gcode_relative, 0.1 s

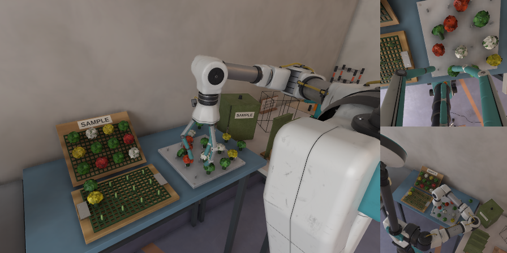R 423 -85 910, 1 1 -100, -62 -79 -1, 52, tips 0 -32 200, 28 16 200, -28 16 199. Base. Camera -32 310 1345, 71 -53 -47, -57 -82 6

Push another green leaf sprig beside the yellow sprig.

G91 G1 X-1.5 Y-6.0 Z-2.6 A-0.2 B0.1 C0.5 S51.1
